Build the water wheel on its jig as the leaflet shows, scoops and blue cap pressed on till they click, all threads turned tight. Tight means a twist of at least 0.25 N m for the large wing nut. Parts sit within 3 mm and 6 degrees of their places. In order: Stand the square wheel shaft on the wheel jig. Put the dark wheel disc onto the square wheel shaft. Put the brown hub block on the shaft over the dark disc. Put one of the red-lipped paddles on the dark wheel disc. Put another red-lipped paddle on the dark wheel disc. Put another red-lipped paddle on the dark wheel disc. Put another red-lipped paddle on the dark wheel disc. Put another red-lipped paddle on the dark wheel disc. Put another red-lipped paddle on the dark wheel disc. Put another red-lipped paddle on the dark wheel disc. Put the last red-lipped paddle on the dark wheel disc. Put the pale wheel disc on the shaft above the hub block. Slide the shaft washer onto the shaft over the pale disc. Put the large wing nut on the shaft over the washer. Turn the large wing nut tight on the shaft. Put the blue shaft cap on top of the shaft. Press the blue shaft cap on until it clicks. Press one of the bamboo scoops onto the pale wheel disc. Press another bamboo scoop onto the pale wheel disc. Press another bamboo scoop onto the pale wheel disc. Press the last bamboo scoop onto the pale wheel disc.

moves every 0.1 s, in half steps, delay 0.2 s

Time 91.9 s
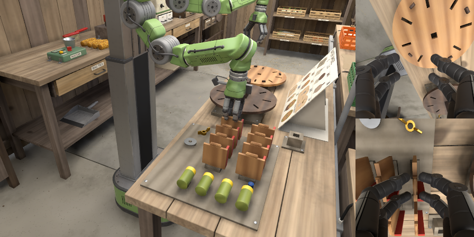C531 R551625465500600500545500590008t518488645i518512644m482513644r482489644e487575506 L607596629490599491569500427050t518533647i518467647m482467647r482533647e540551617

R498520499
hold
R498498500
Rt500503500i500498500m500498500r500502500
Rt500505500i500496500m500495500r500504500
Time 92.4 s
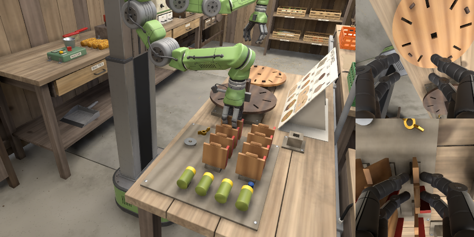C531 R551632465500600499545501590016t518484647i518516646m482516646r482484646e486577507 L607596629490599491569500427050t518533647i518467647m482467647r482533647e540551617

Rt500505500i500496500r500504500
Rt500505500i500496500m500495500r500504500
Rt500505500i500496500m500495500r500504500
Rt500501500i500498500m500495500r500504500
Rt500502499i500498499m500498499r500501499
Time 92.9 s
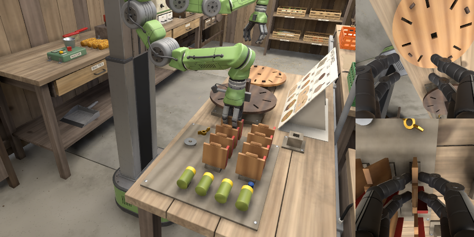C531 R551632465500600499545501590006t518490647i518512647m482511647r482488646e486577507 L607596629490599491569500427050t518533647i518467647m482467647r482533647e540551617

Rt500514493i500480490m500481490r500518491
Rt500526484i500465478m500466477r500534478
Rt500533477i500457467m500457466r500543467
Rt500532479m500458468r500542469
Rt500531479
hold
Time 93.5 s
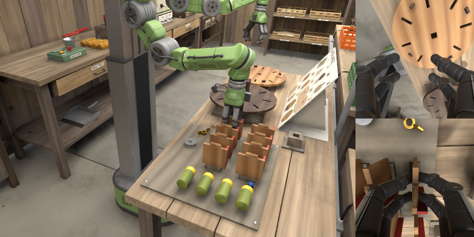C531 R551632465500600499545501590001t518493646i518510646m482508645r482491645e486577507 L607596629490599491569500427050t518533647i518467647m482467647r482533647e540551617

hold
R498492500
R498482500
R498478500
R498478500
R500474502502494500500
R505468505502488500500
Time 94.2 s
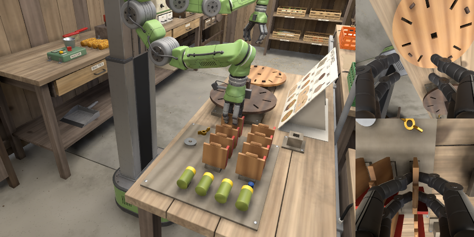C531 R551628465500600499545501590001t518493646i518510645m482508645r482491645e486577507 L607596629490599491569500427050t518533647i518467647m482467647r482533647e540551617

R518460516500480500500
R534454529500472500500e523472501 Le502502500
R547456542500468500500
R553462551500466500500
R555468559500464500500
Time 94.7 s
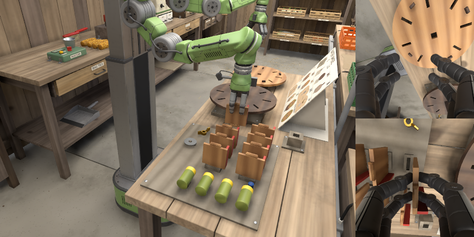C531 R557618469500600500528500596001t518493646i518510645m482508645r482491645e490573506 L607596629490599491569500427050t518533647i518467647m482467647r482533647e540551617

R555472559500464500500
R554478563502464500500
R552482566502464500500
R551484566501464498500
R547486569501462498500
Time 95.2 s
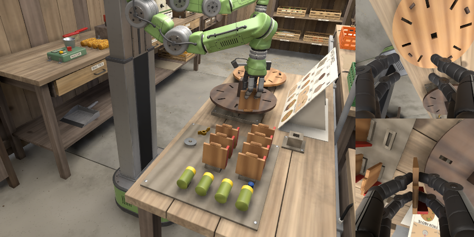C531 R572611486499600500495500600001t518493646i518510645m482508645r482491645e500567509 L607596629490599491569500427050t518533647i518467647m482467647r482533647e540551617

R544488572501462498500
R542490574500464500500
R538494575500464500500
R533496579501464498500
R527498580501464498500
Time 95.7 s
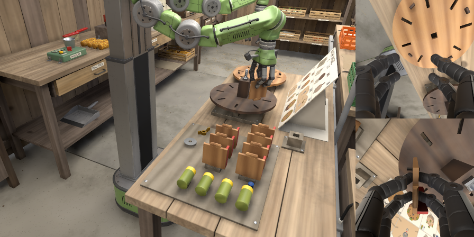C531 R585609506499600500461500592001t518493646i518510645m482508645r482491645e509562515 L607596629490599491569500427050t518533647i518467647m482467647r482533647e540551617

R521498581502464500500
R515500583502464500500
R510504584500464498500
R501506584500464498500
R493508584502466500500
